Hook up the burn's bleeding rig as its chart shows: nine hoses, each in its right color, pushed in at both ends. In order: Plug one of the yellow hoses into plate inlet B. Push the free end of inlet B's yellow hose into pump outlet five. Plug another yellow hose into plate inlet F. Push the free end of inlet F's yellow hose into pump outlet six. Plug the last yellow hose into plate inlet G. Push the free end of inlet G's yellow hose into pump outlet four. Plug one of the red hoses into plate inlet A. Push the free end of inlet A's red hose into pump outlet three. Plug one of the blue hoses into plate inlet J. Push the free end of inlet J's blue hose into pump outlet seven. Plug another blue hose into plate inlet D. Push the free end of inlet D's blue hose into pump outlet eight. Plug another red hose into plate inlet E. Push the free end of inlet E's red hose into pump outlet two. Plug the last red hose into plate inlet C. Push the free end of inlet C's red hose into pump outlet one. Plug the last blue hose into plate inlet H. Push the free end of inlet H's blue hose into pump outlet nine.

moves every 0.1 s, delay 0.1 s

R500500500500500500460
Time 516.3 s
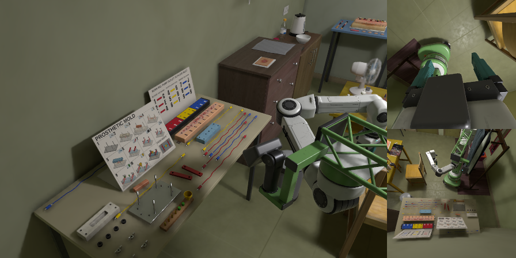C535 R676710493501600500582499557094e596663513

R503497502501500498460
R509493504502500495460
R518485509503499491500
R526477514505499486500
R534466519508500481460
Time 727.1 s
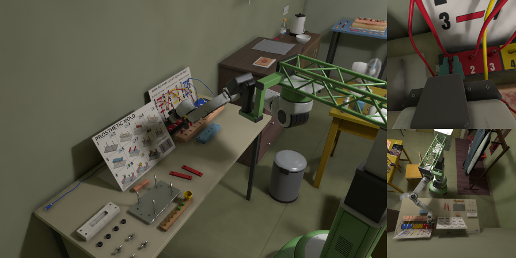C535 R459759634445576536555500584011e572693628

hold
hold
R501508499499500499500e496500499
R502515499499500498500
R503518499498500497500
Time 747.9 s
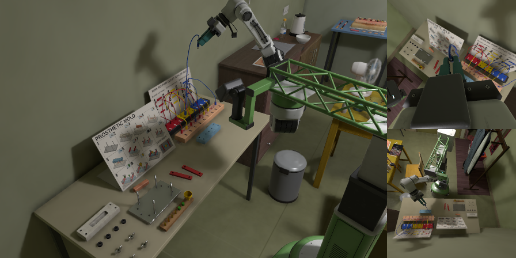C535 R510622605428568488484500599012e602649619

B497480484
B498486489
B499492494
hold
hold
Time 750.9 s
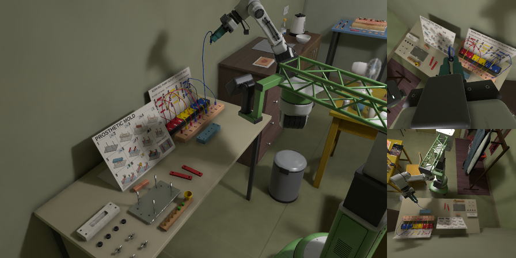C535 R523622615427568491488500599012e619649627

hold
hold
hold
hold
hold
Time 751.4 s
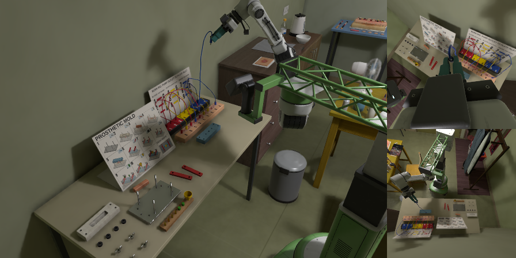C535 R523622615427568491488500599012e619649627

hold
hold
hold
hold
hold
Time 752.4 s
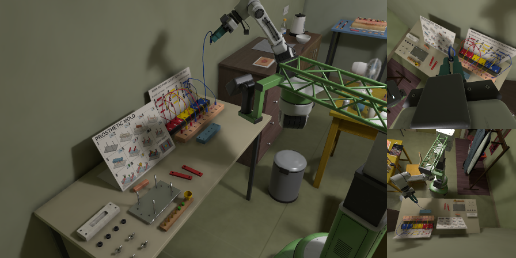C535 R523622615427568491488500599012e619649627

hold
hold
hold
hold
hold
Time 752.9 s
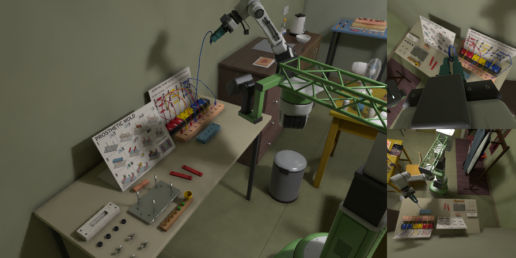C535 R523622615427568491488500599012e619649627

hold
hold
hold
hold
hold
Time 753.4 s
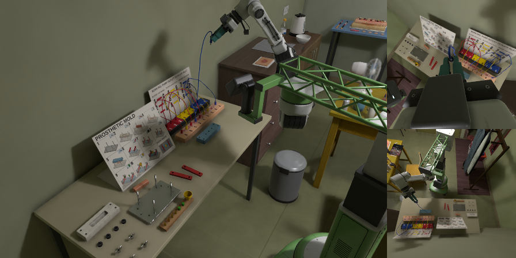C535 R523622615427568491488500599012e619649627

hold
hold
hold
hold
hold
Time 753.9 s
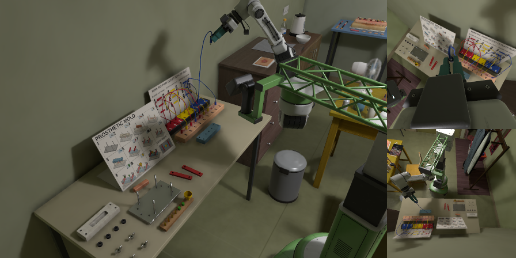C535 R523622615427568491488500599012e619649627

hold
hold
hold
hold
hold
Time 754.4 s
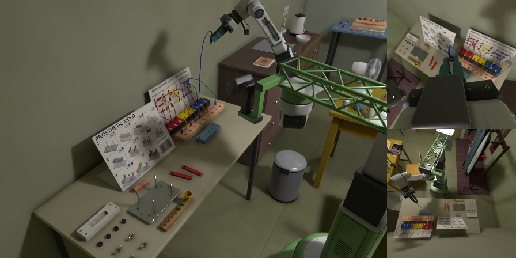C535 R523622615427568491488500599012e619649627

hold
hold
hold
hold
hold
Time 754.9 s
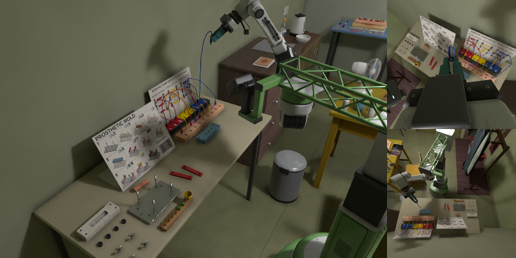C535 R523622615427568491488500599012e619649627

hold
hold
hold
hold
hold
hold
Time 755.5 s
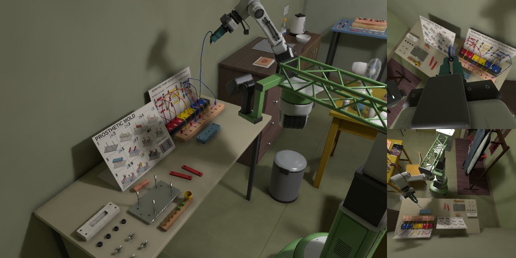C535 R523622615427568491488500599012e619649627

hold
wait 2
R502502498500499500500
R504504496500498500500
R507508493500497499500
R510511489500496499500
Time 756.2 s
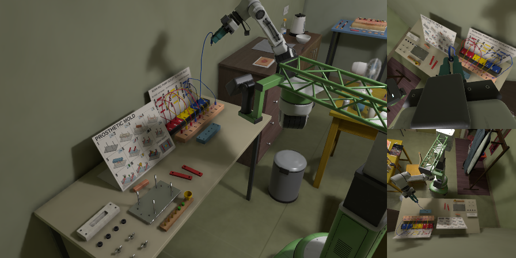C535 R524623614428568490486500599012e619650628

R513515486501494499500
R516518484501493498500
R517520482500492497500
R518521481500491498500e511516504
R518521481501491498500
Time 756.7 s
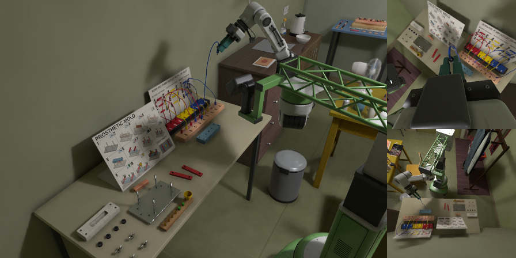C535 R531632607431570483476499597012e623657630

R519521481501492498500
R518521481500492498500
R518521481500492498500
R518521481501491497500
R518521482501492497500
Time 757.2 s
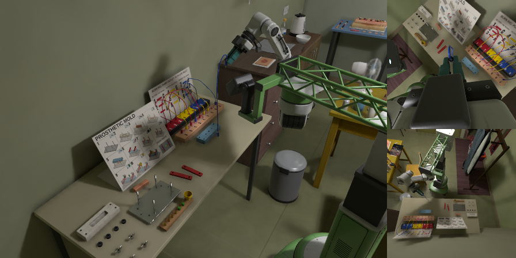C535 R542645595437573473460499592011e629667632

R517522484501493497500
R516523487501494495500
R513525495502498492500e509503498
R509527504504502489500
R505529514506507485500
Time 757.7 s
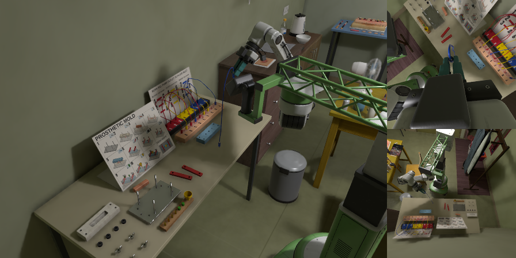C535 R550658590448580471452501588011e633674632

R502532522507512482500e511477493
R500535529508515482500e519470489
R500537535508517484500e522467486
R501539539506519488500e519481489
R503540540505520493500e516501495
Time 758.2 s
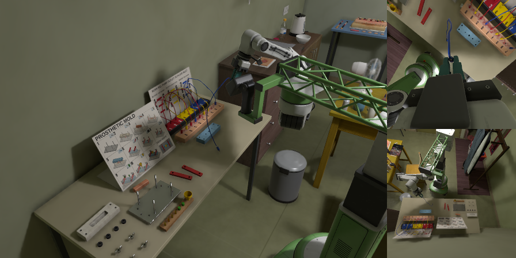C535 R551677604471595491476501597011e640662628

R503542542504520499500e518521499
R504543544503521503500e521530499
R506544545502521506500e524537497
R506544545502521508500e523539495
R506545545502522508500e521542494
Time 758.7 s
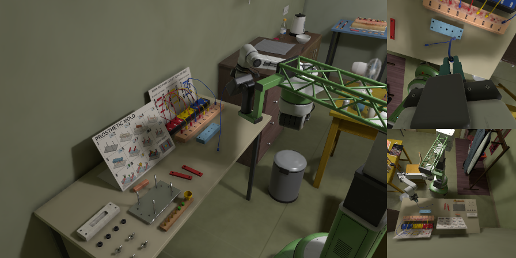C535 R553700628470595507514498599011e651672626

R505545545502521508500
R503544546502519508500e509552494
R500543547503517509500e505551493
R495542549503512509500e501546493
R491540550504507509500e496541494
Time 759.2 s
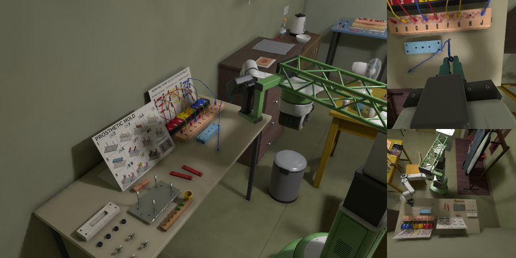C535 R555725652461589522547499588011e658697623

R485538551505503509500e490537496
R481537551505499510500e485533498
R478534548505497509500e480527501
R476529542505497507500e477521503
R474524534504498505500e474515505
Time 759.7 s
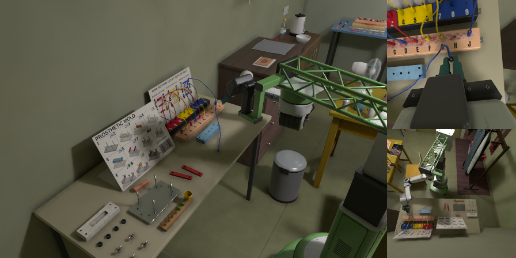C535 R546745678448581528548501588011e651715621

R475520527503498504500e475510506
R478513520502499503500
R481508513
R486505507
R491503504
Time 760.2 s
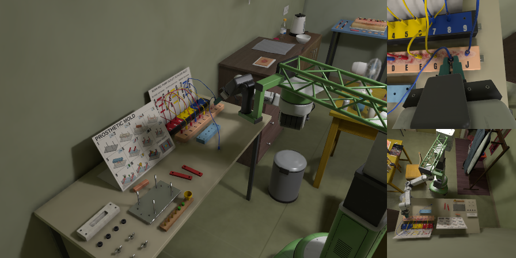C535 R534753690443577529546500589011e639719625

R496501502
hold
hold
hold
hold
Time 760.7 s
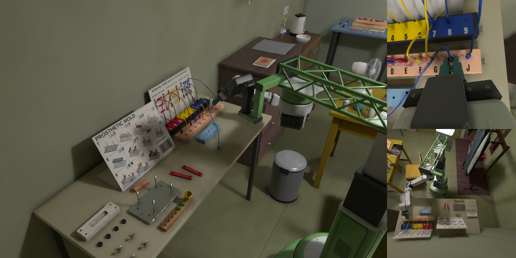C535 R533754691443577529546500589011e637719625

R501499500
R502498500
R503497500
hold
R500499500
hold
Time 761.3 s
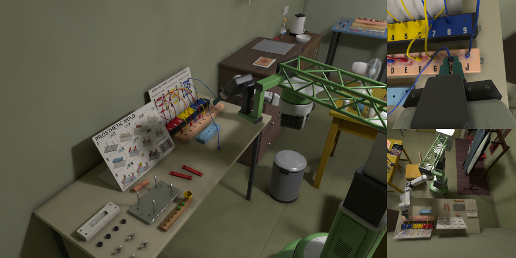C535 R534753691443577529546500589011e637719625

hold
R498501500
R495504500
R492506500
R492506501
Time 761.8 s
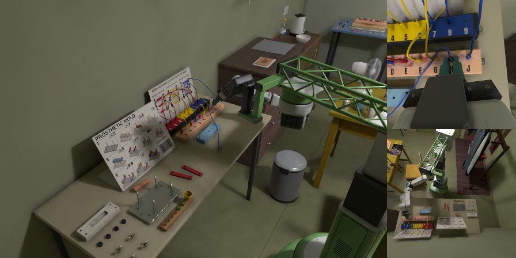C535 R533754691443577529546500589011e636720625

R494507501
R496507500
R498506500
R499505500
R500505500
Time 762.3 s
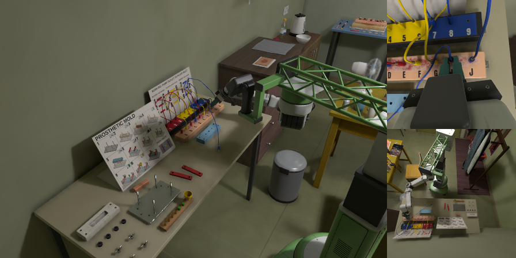C535 R530757691443577529546500589011e634721625

hold
hold
R500500500
R500497499
R500498499
